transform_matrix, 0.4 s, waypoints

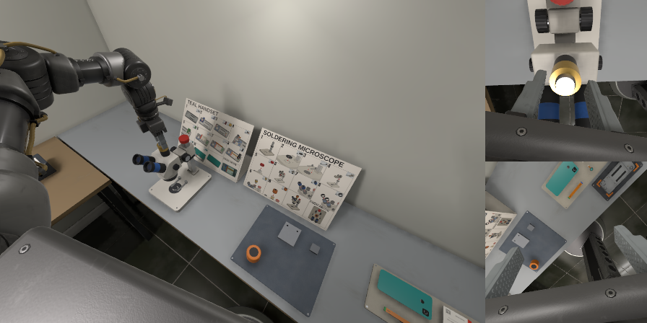R 391 -409 1369, 0 0 -100, -77 -64 0, 110. L 551 516 1106, 2 0 -100, -49 -87 -1, 47. Base. Head 20 48. Camera 125 28 1626, 63 23 -74, 34 -94 0
right matrix: 0.643 -0.766 -0.002 0.391 -0.766 -0.643 -0.003 -0.409 0.001 0.004 -1.000 1.369; gripper: 0.110
left matrix: 0.870 -0.493 0.023 0.551 -0.493 -0.870 -0.003 0.516 0.022 -0.008 -1.000 1.106; gripper: 0.047
base: 0.000 0.000 0.000
head: 0.352 0.839

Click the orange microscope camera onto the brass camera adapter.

right matrix: 0.643 -0.766 -0.002 0.391 -0.766 -0.643 -0.002 -0.409 0.001 0.003 -1.000 1.369
left matrix: 0.870 -0.493 0.014 0.526 -0.493 -0.870 -0.005 0.457 0.015 -0.002 -1.000 1.141; gripper: 0.071
